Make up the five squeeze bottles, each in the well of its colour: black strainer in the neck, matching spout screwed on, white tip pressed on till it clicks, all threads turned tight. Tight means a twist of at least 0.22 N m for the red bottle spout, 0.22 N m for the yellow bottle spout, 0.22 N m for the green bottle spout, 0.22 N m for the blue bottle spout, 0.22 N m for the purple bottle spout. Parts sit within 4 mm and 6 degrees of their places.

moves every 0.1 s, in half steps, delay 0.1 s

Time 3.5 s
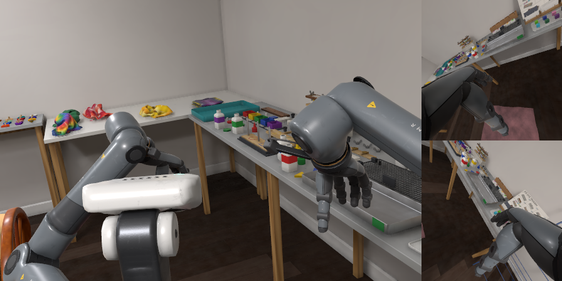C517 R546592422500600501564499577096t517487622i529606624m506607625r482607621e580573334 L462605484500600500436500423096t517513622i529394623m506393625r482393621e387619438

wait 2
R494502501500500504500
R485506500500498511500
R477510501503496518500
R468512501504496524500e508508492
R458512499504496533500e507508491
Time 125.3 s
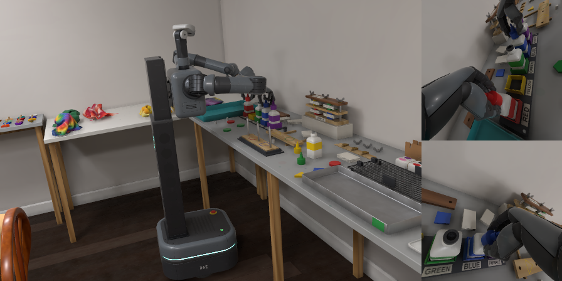C517 R570633848500600501596500473028t516524623i526569625m506568624r487541558e548587763 L547635909500600499410500543032t517478624i526431625m506430625r487460566e441560934

Lt500495499i500504499m500502499
Rt504516497r500501499 Lt501489498i500506498m500504498r500500498
Lt502482496i499508497m500505497r500500497
Lt502485497i499507498
R498498501500500500500 Lt501485497i499509498m500506498r500500497
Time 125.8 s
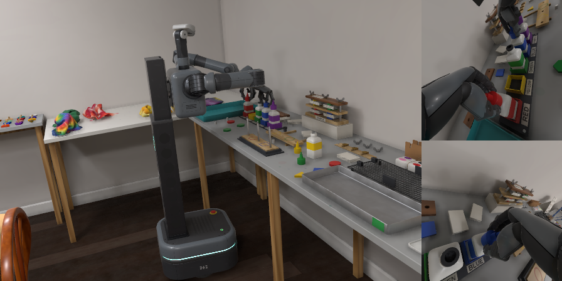C517 R570633848501600500587499450028t516524623i526569625m506567624r486542557e547581770 L546635909500600500410500544028t517478624i525433625m506433625r487460565e441560934

R498498501 L500500500m500507498r500500497
hold
Lt502485497r500500497
R501500502 Lt502484497
Lt502484496r500499497
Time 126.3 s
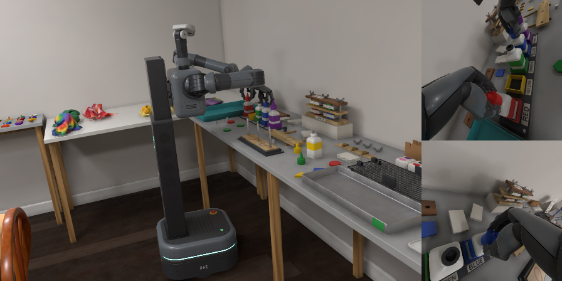C517 R569633848501600500587499450028t517524624i526569625m506567624r486543556e547581770 L546635909500600499410500544028t516477623i525433625m506433625r487460560e441560934

Li499510497
Rt502514497i499491498m500496499 L500500500500502500500t502484496m500508497r500499498
R499500498t501506499i500496499m500498499 L499502503500524500500
Rt500499500i500501500m500501500e502488499 L499502503501554502500
R499500498500498500500i500501500m500501500 L501502502501572502500m500507498r500499499
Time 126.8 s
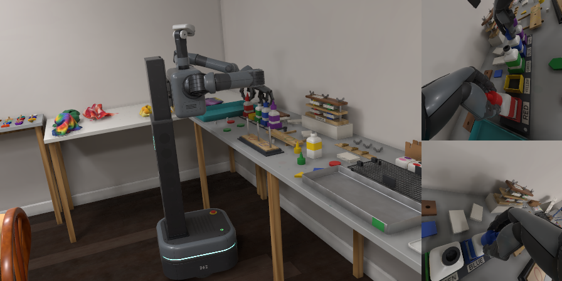C517 R569633848501600500587499450029t517523624i526570625m506568624r486543556e547581770 L546635910500600500419500559027t517477623i525433625m506433624r487459557e444559935

R502498499500460500500t500498500i500502500m500502500e504468463 L500502500500588500500
R500500500500414500500t500498500i500502500m500502500 L501502502500602500500
R498500496500388500500t500496500i500504500m500505500r500500501 L500502500500610500500
R498502494501380502500t500494500i501505500m500507500r500499505 L502502499500614500500
R498500496500380500500t500496500r500497506 L503502501501614502500
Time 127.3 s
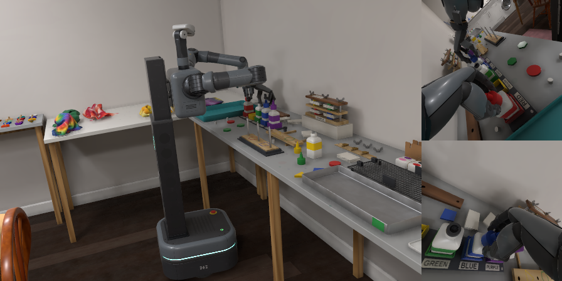C517 R569633848501600499599499510037t517520624i526574625m506572625r486543557e548576758 L546635910501600500488500599027t517477623i525433625m506433624r486458556e461560935

R499500498500380500500r500498507 L502502504503612501500
R499500498500388500500r500499505e483486435 L502502504503602501500
R501498497503402501500r500500504 L501502502503592501500
R502498499503410501500 L501500502503578501500t501488498i499507499m500505499
R504498498500416500500 L501500502501546502500t500497500i500502500m500502500
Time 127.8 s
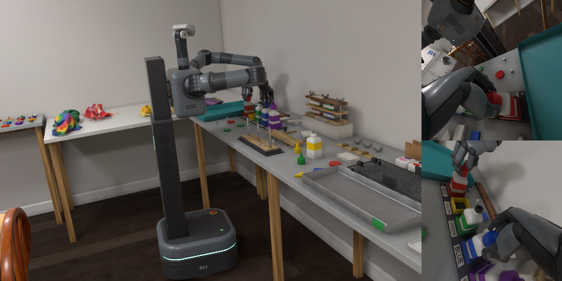C517 R569634847501600499545500589044t517517624i526577625m506577625r487540566e545573738 L547635910500600499573500569027t517477623i525433625m506433625r486458556e482564930

R504498498500420500500 Lt500501500i500499500m500499500
R501498502500418500500e510540524 L501500502502492499500t500501500e499490498
R501500502500408500500e514578537 L498500501502456499500t500502500i500498500m500498500
R502502499499400503500 L500502500500422500500t500502500i500498500m500497500
R502500499499392503500 L499502503500400500500t500506500i501491500m500492500r500501502
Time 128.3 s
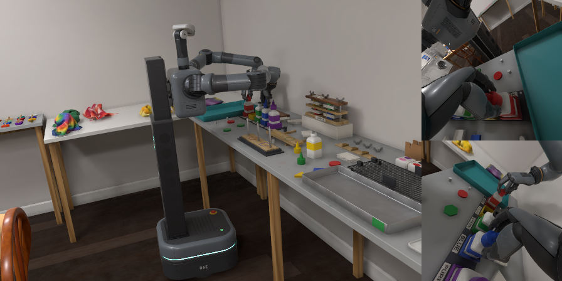C517 R570633847502600500468501595044t517516624i526577625m506577625r487540566e546580742 L547635910500600500567500574032t517480624i526431625m506431625r486458556e484564930

R499498503498388501500t500502500i500497500m500498500 L497500503500390500500r500501505
R499498503500420500500t500506500i499494500m500495500 L496498502499388498500t500503500i501495500r500500506
R498498501500466500500m500495500 L497498497497388499500t500499500r500501506e402480514
R500498496497492499500t500505500i499493500m500495500 L498498494497386499500t500499500r500501505
R499500494497502499500t500505500i499493500m500495500 L499498494500388500500r500501504
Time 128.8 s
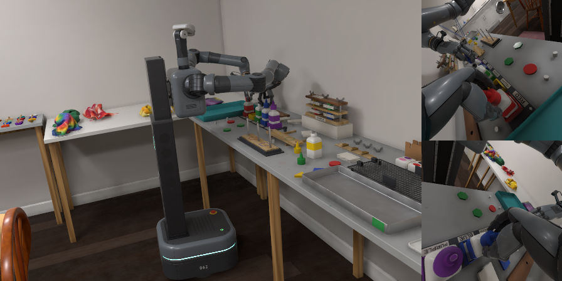C517 R570633848500600500416500555034t517521624i526571625m506572625r487540566e548586761 L546636910499600500474499597044t517484624i526423625m506423625r487459563e462561935

R501502497499528498500t500505500i500496500m500495500 L499498498500400500500
R500502500499558498500t501500500i500499499m500495500 L500498500499414498500
R499502498500574500500t501502500i500496499m500499500e494488422 L500498496498426496500t500498500i500504500m500502500r500500501
R499502498502586499500t502508499i499493499m500498499 L499496494498450496500t500495500i499507500m500506500
R499500498502596499500t502515497i499491498m500496498r500500497e487464420 Lt500495500
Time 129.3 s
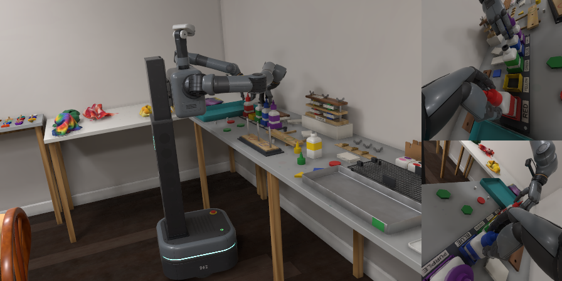C517 R570633847501600499454502589030t516521624i525568625m506568625r487540566e547584747 L546635909500600499411500546039t517482624i526427625m506425625r487460567e441560934

R498502501502596499500t502520495i499489497m500493497 Lt500495500i499508500m500506500
R496502502502588499500r500500497 L500502500500500500500t500496500i499508500m500506500
R496500502502582499500t503518496r500500497e490464472 Lt500495500i500505500m500506500
R496500502503580501500r500500497 L500502500503514501500t500499500i500504499m500501500
R498500501502580499500t504517496e499494498 L499504503503542501500t500493498i500506498m500502498r500500499
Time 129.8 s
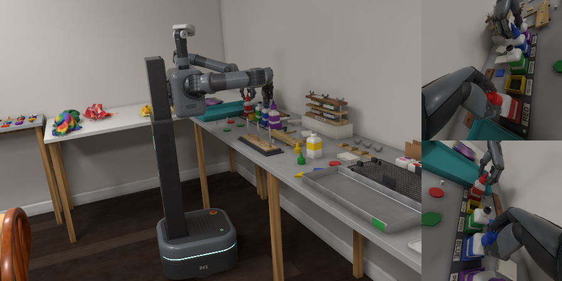C517 R569633847501600499525501597028t515523624i525568625m506568624r487540562e545576737 L546635909500600499411500545030t517479624i525433626m506432625r487460567e441560934

R499500503500580500500r500500497 L499504503500564500500t501487497i499509497m500505497r500500497
R500500504500586500500 L499502503498580501500t501483496i499511497m500507497
R500502504500602500500e515510555 L501502502500596500500r500500497
R500500504500614500500r500501498 L501500502500608500500r500500497e595504498
R502500504499620498500 L503500503500612500500r500500497
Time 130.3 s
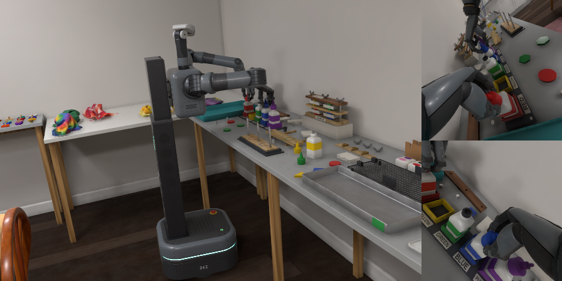C517 R569633848500600500593500536028t516523624i525568625m506567624r487540558e547577747 L546636910500600500470500595028t517478623i525434625m506432624r487459563e458560935

R502500504499620498500 L503500503501614502500r500500497
R501502502500620500500r500501499 L503502501501612502500
R500500500498598501500t502510498i499494499m500496499e493466595 L502502499501612502500r500500497e589514474
R497498499497552499500t500501500i500499500m500499500r500500501e493442553 L503502501503612501500
R499498498497494499500t500499500i500501500m500501500r500499501 L501500502503592501500t501491498i500506499m500503499r500500499
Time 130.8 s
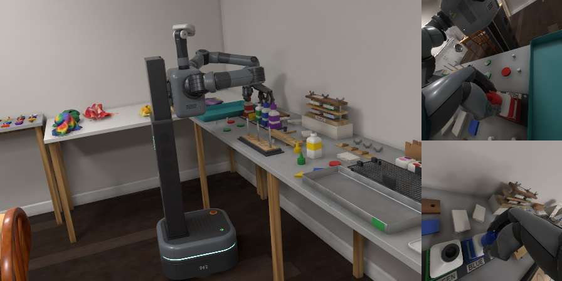C517 R570633849502600500587499451029t515523624i525569625m506568624r487542557e547574770 L547636910500600499566501575028t517477623i525434625m506432624r487459559e482564930

R499502498498434501500t500499500i500501500m500502500e503476446 L500498500503550501500t500499500i500501500m500501500r500500501
R499500498499396503500t500498500i500502500m500503500 L502498499503494501500t500501500i500499500m500499500r500500502
R497500497498382501500t500498500i500503500m500503500 L500500500502438499500t500502500i500499500m500498500e471492513
R495500498500380500500t501493500i501508500m500508500r500500503 L498502501500402500500t500502500i500498500m500498500
R495500498501378502500t501496500i501506500m500506500r500499505e484492402 L496500502500388500500t500502500i500497500m500497500
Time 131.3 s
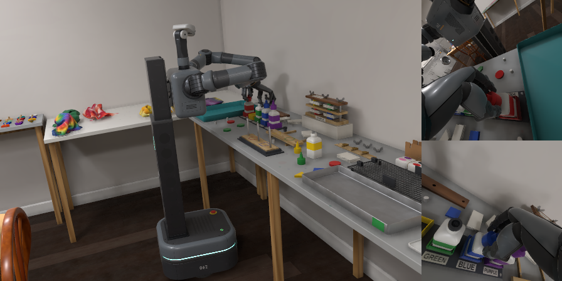C517 R569634848501600499597499523035t515520624i526571625m506571624r487541558e547571755 L547636910500600500560500580032t517480624i525432625m506430624r487459560e483564930

R498498496501386502500i500504499r500499506 L496500502500392500500t500505500i501491500m500494500r500500502
R501498497502400499500r500500505e484474453 L497498499499406498500t500503500i501492499m500494500r500500504
R503500497502412499500t500501500r500500504 L499498498499418498500r500500505
R504498498501418502500 L500498500499424498500r500500504
R504498498501424502500 L500500500497426499500
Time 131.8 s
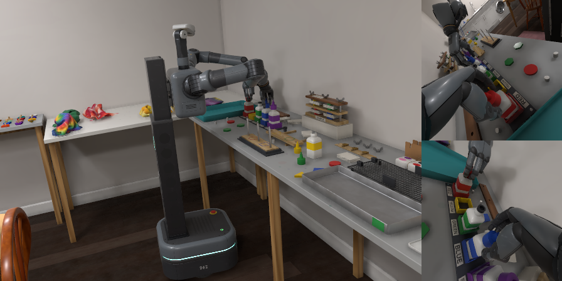C517 R569634847501600499539501592044t516516624i526577624m506577625r487540566e544566739 L546636910500600501477499597043t517483624i526423625m506424624r487460565e462561935

R503498501500426500500 L500500500499430498500
R503498501500424500500e515568515 L499500498500430500500r500500501
R500498500501422502500e516594521 L499500498500428500500t500499500
R503502497501420502500 L499500498500426500500
R502502499500414500500 L498500496499438498500t500495500i500504500m500504500
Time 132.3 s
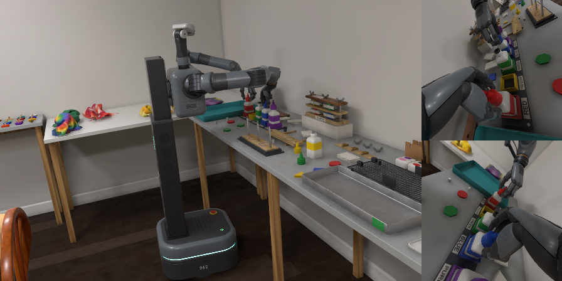C517 R569634847501600500470501595043t516517624i526577624m506577625r487540566e546576742 L546636910499600500422499562044t517483624i526423624m506423624r487460567e446559935

R501498502499400498500 L499496498499466498500t500495500m500505500
R501500502497404499500t500505499i500496500m500496500 Lt500495500i500504500
R503500501498442501500t500506499m500495500 Lt500496500i500504500m500505500
R502500499t500505500i500496500m500495500 L500504500500512500500t500496500i500504500m500505500
Rt500504500i500496500m500495500 L499502498500540500500t500496500i500504500m500505500
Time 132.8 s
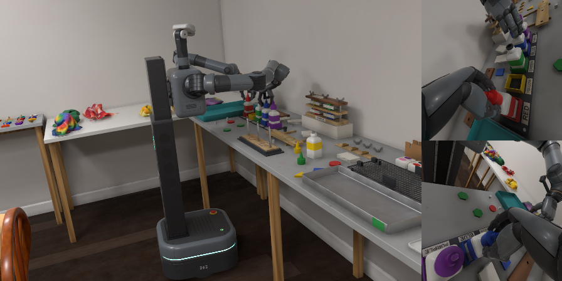C517 R570634848500600500416500555035t516521623i526573624m506573625r487540566e548584761 L546636910500600500411500545032t517478624i526428624m506429624r487460567e441560934

Rt500503500i500496500m500495500 L500500500501564502500t500499500i500499500m500501500
Rt500504500i500496500m500495500 L501500502500580500500t500493498i500502499m500502499r500500499
Rt500499500i500496500m500501500 L501500502500592500500t501487497i500506499m500503499r500500497e577498501
Rt501505499i500499500m500498499 L500498500498576501500t501485496i499508498m500505498
Rt501511497i500497499m500495498r500501498 L501498497500538500500i499510498m500505498r500500497
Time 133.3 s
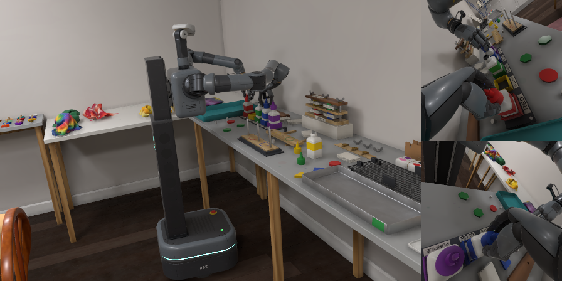C517 R570633847501600499416501555031t516522624i526569625m506570625r487540566e548584762 L546636910500600500456500590027t517474623i526428625m506433624r487460565e453560935

Rt502515497i500496499m500493498r500500497 L499500498500510500500t500487497i499512498r500500497
Rt501511498i500496499m500494498 Lt499487497m500504499r500500497
R498500501i500495499r500500497 Lr500500497
Rr500500497 Lr500500497
Rm500494498
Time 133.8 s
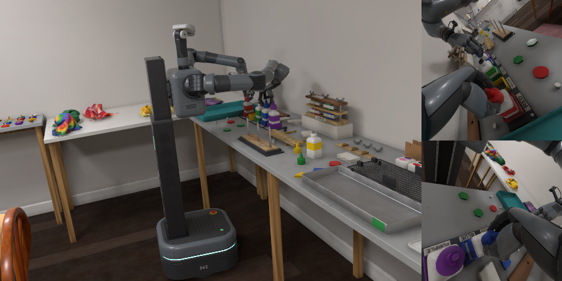C517 R570633847501600499416501555029t517524623i526570624m506569624r487540563e548584762 L546636910500600500464500593026t519474623i526428625m506435624r487459560e457559935

R500500500499522498500t501511498r500500497 Lt499492499i500506499m500501500r500500499
R499500498501568497500e498488425 L497498499t500499500i500501500m500500499r500500501
R498500496502600499500 Lt500501500i500499500m500499500r500500502
R497500497503604501500t501513497i500494499m500493498r500501498e486462408 Lt500501500i500498500m500498500
R497500499502598499500t501514497m500492498 Lt500502500i500498500m500497501
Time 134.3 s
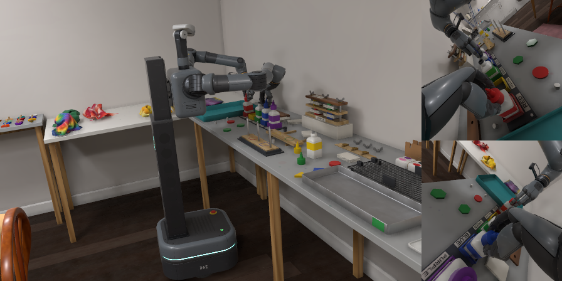C517 R570634847501600499463501593029t516524623i526570624m506569624r487541559e547579745 L546635910500600500464500593029t519476624i526426625m506434624r487460561e457559935

R498502501502590499500t502515497i500493499r500501498e485448450 L501502502500494500500t500502500i500497500m500497500
R496502502502582499500r500501499 L501502502500488500500t499509500i501493500m500489500r500500502
R498500501502578499500r500501499e490462482 L500500500500486500500t499510500m500489500r500500504
R498500501502580499500r500501499 Lt499508500i500496500r500500504
R496500502502582499500 L500498500500496500500t499504500m500496501r500500504
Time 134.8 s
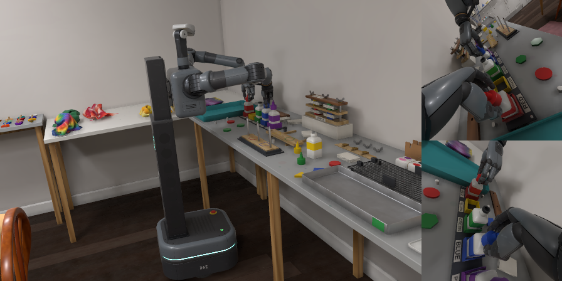C517 R569634847501600499531501595028t516524623i526569625m506569625r487542557e544570738 L546636910500600500457500590046t518484624i527420625m506423624r487460563e456559935

R499502503500586500500e508510523
R501502502500600500500 L500500500
R499502503499614498500 Li500501500
R500500504499618498500e516506593
R502500504499620498500
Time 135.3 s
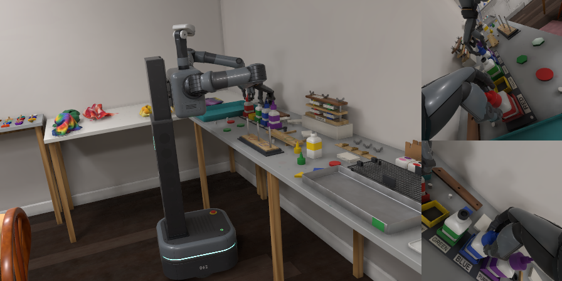C517 R569634848500600500594500534028t516525623i526569625m506569625r486543556e546572746 L546636910500600500456500590050t517487624i527420625m506420625r487460566e455559935

R502502504499622498500e505514611
R501500502497614499500e494492607
R500500500497572499500
hold
hold
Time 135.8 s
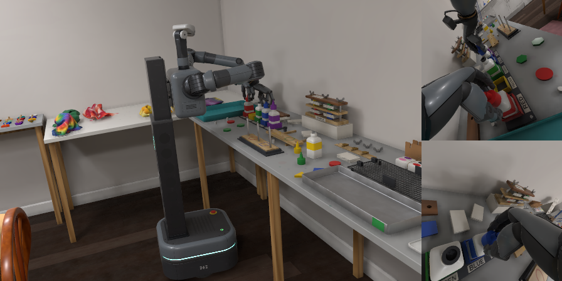C517 R570634849502600500587499450028t516525624i526569625m506569625r486543556e547572770 L546636910500600500456500590050t517487624i527420625m506420625r487460566e455560935

hold
hold
hold
Rt502508498i500497499m500496498 L500500500t500495500i500505500m500505500
R500498500500492500500t500499500i500499500m500499500 L502498499
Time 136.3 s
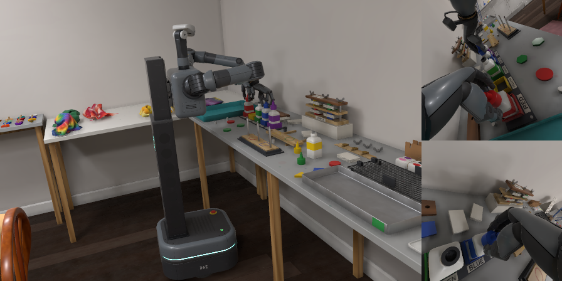C517 R570634848502600500587499450028t516525624i526569625m506569625r486543556e547572771 L546636910500600500456500590050t517487624i527420625m506420625r487460566e455560935

R500500500501452502500i500501500m500501500e503484462 Lt500495500i499506500m500505500
R499500498501408502500t500499500i500502500m500502500 L500500500t500496500i499506500m500505500
R496500495500386500500t500499500i500503500m500503500e499482398 L499502498t500496500i499506500m500505500
R496502495500380500500t500498500i500503500m500503500 Lt500496500i499506500m500506500
R498500496500380500500t500494500i501506500m500505500r500499504e487496399 Lt500496500i499507500m500506500
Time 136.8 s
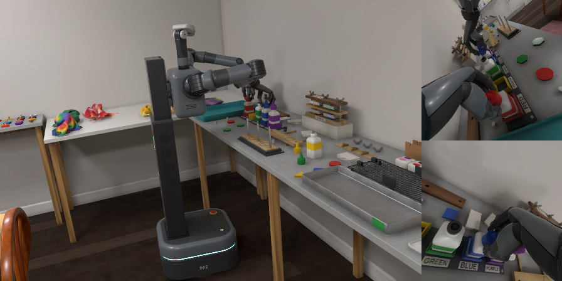C517 R569634848501600500599499514034t516522624i526572625m506572625r486543556e547569757 L546636910500600500456500590034t517480624i526430625m506429625r487460566e455559935

R499500498500382500500i500504500r500499505 Lt500495500i499507500m500506500
R499500498500394500500t501496500r500499505e483478446 Lt500498499i500503499m500501499
R501500497501408502500t501499500r500499506 Lt500492498i500504498m500502498r500500499
R504498498501418502500r500499505 Lt501485497i500506498m500505498r500500497
R504500498501424502500r500499504 Lt501482496i499508498m500507498
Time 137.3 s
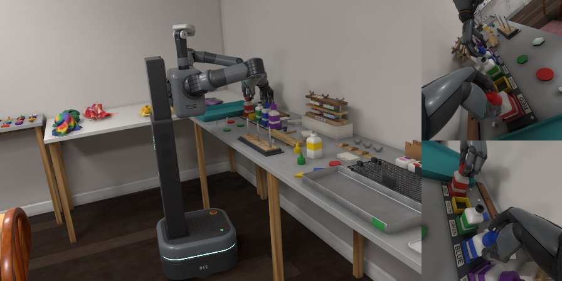C517 R569634847501600499544501590043t517517624i526576625m506577625r487541563e544565740 L546636910500600500457500590030t517479623i525433625m506432624r487460566e455559935

R504498498502426499500 Lr500500497
R500498500502426499500r500500501e512552508 Li499510497m500508497r500500497
R501500502500418500500r500500501e520604520
R502502499498408501500e518608542 Lr500500497
R503502497498398501500
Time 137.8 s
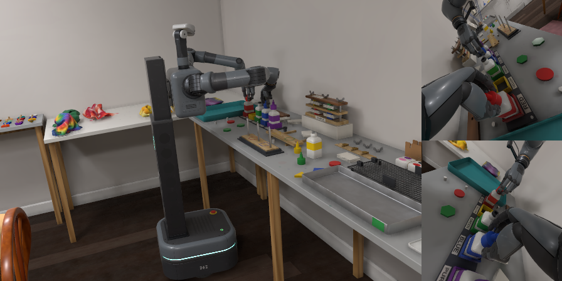C517 R569634848501600500474501597043t517517624i526576625m506577625r487540566e546575742 L546636910500600500456500590028t516477623i525433625m506432624r487460561e455559935

R500500500498388501500 Lt502484497i499509498r500500497
R499498503500404500500t500505500i500495500m500495500
R499498503500448500500
R501498497497484499500t500505500i500495500m500495500 Lr500499498
Rt500504500i500495500m500495500
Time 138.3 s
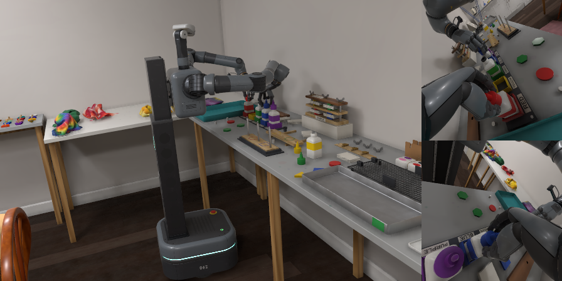C517 R570634848500600501416500555035t517521624i526572625m506572625r487540567e548585761 L546636910500600500457500590028t516477624i525433625m506432624r487460558e455559935

Rt500504500i500495500m500495500
Rt500504500i500495500m500495500 Lr500498499
Rt500503499i500499499m500499499
R500502500t501509498i500497499m500497498r500500498
R500502500t501515496i500494498m500494497r500500497
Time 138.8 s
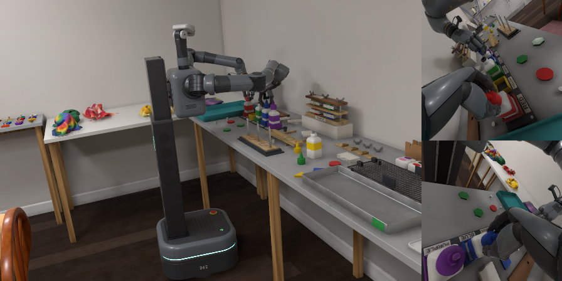C517 R570634847501600500416501555030t517523624i526569625m506569625r487540567e548585762 L546636910500600500457500590028t516477624i525433625m506432624r486457556e455559935

Rt501516496i499492498
Rm500492498r500500497 L500500500502502499500t503481495i499510497m500509497
Rr500500497 L500500500502518499500t504472491i499515495m500513495r500500501
L500500500500536500500t504469490i499517495m500514495
Rr500500497 L503500501500544500500t503468489i499517495m500515495
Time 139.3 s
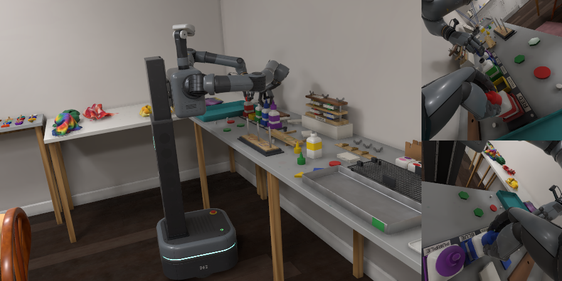C517 R570634847501600500416501555028t517525623i526569624m506569624r487540562e548585762 L546636910500600500465500594027t518477624i525433625m506433624r486457556e456560935

L501500502500546500500
L500500500500548500500i498518494
Rr500501497 L498500501500548500500
L498500501501536502500t497470489m500514494r500500499
L499500503501524502500
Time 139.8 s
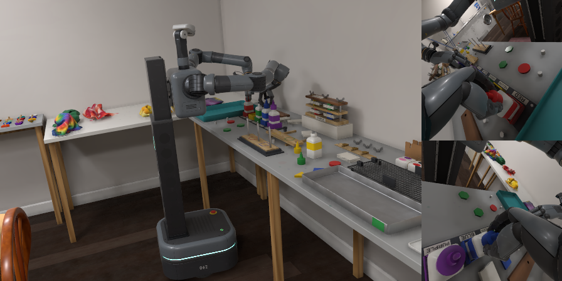C517 R570634847501600500416501555028t517525623i526569624m506569624r487541558e548585762 L547636910501600499505501600025t524475623i525432625m506434625r486457557e467561934

L498500501500500500500t493471490i498520494
Rr500501499
hold
hold
Lt493471489
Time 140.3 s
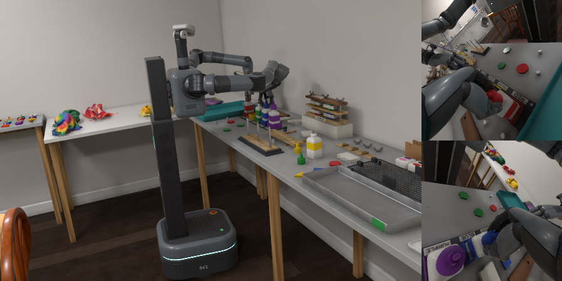C517 R570634847501600500416501555028t517525623i526569624m506569624r486542556e548585762 L547636910501600499506501600026t522475623i525432625m506434625r486457556e468562934

hold
R498500501500514500500 Lt495481494i499513496m500509496
R498500501500558500500 L498498501t499495499i500503499m500502499
R499500498499598498500e494488405 Lt501501500i500499500m500499500
R497500497502606499500e488474403 Lt501501500i500499500m500499500
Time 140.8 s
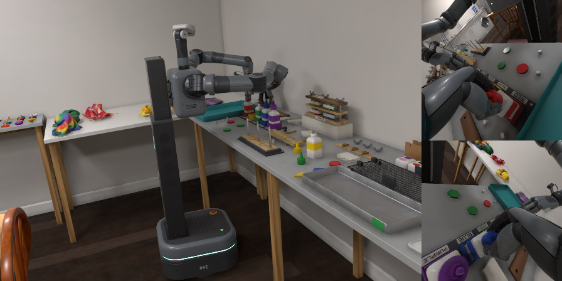C517 R570634848501600499435502576028t516525623i526569624m506569624r486542556e548585756 L547636910501600499506501600027t522476623i526431625m506433625r486457556e468562934

R496500500502600499500e486454423 Lt500502500i500499500m500498500
R498500501502594499500 L503492501t500502500i500498500m500497500
R498500501502588499500 L503482503500502500500t498506500i501493500m500492500r500501503
R496502502502584499500e492494477 L503474503501504502500t496507500i501493499m500491500r500501505
R496500502502588499500e497554488 L508454503503508503500t496504500i500496499m500494500r500501505e501504497
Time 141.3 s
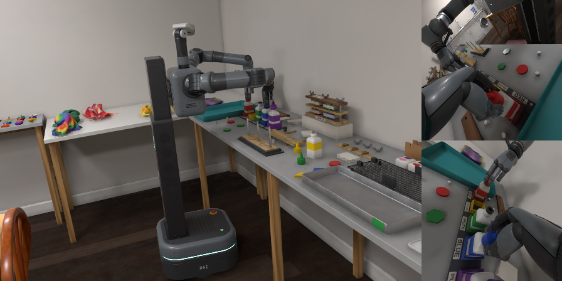C517 R569634848501600499524501597028t516525623i525569624m506569625r486542556e545576737 L547632910500600500508500600041t521482624i526424625m506426625r487458558e468561934

R496500502502598499500e501594506 L512436503503512503500t497501500r500501505e516488491
R499498503502582499500 L516436511504518505500t498493500i499508500m500508500r500502507
R501498502502544499500t503515497r500501500 L519450514506524508500t498491500i499508500
L528472520507534512500t499494499i500502500m500502499r500501503
L542492526510544518500t499499500i500501500m500502500
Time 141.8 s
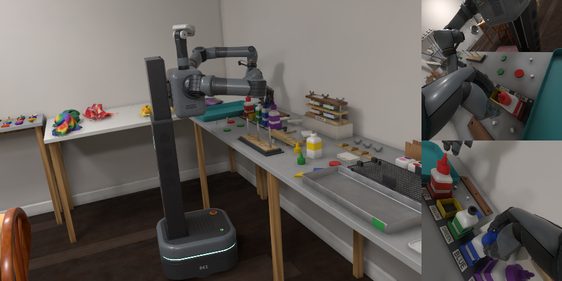C517 R569634848501600500571499570028t516525623i525569624m506569625r486543556e545588739 L551619913496600504524497597031t517477624i526430625m506430625r487460567e474559932

L543510525508546518500t500497500i500505500m500504500
L536526522507538517500t500498500i500505500m500504500
L526550519506530513500t500496500i500505500m500504500
L520582515505526511500t500498500i500501500e561542460
L516598513504522509500t501492499i500504499m500504499r500500498e551548462
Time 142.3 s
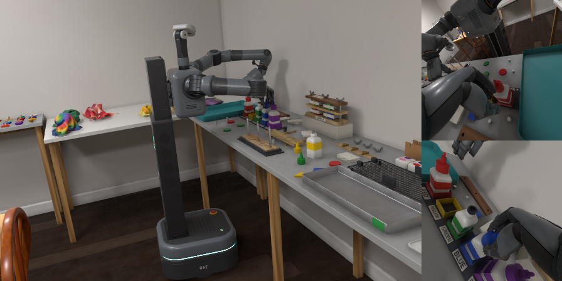C517 R569634848501600500571499570028t517525623i525569624m506569625r486543556e545589739 L560626919485598512556498582024t517474623i525434625m506433625r487460566e497565921

L516594511503518507500t500501500i500501500m500501500r500500501e546554465
L512584508502512504500t500496499i500503499m500503499r500500499e533550470
Re499508503 L503576503t499502501i500499501m500499501r500500501e521540482
L498562501502502499500
L498544501
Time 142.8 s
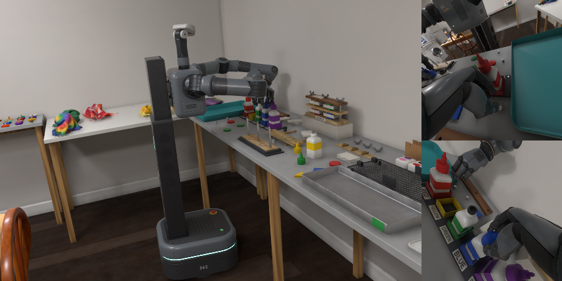C517 R569634848501600500571500570028t517524623i526569624m506569625r486543556e545589739 L562649921481597516566500575019t517471623i525436625m506436624r487460566e508578913

L500524500i500499500m500499500
L500510500
hold
hold
hold
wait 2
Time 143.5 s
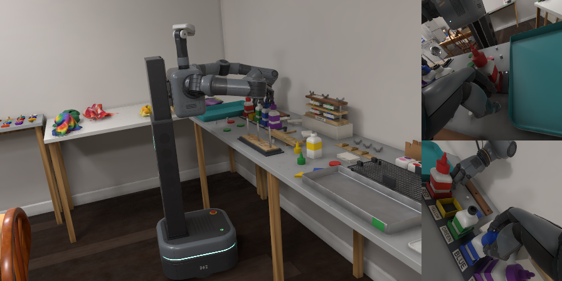C517 R569634848501600500571500570028t517524623i525569624m506569625r486543556e545589739 L562654922482597516566500575022t516472624i525434625m506434625r487460566e509581912

R499500498
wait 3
R500500500500520500500t504523493i499488497m500488495 L500500500
R500500500500542500500t505529490i499485496m500485494
R498500501500550500500t505530490
R499500503500550500500t504530489i499484495m500485494
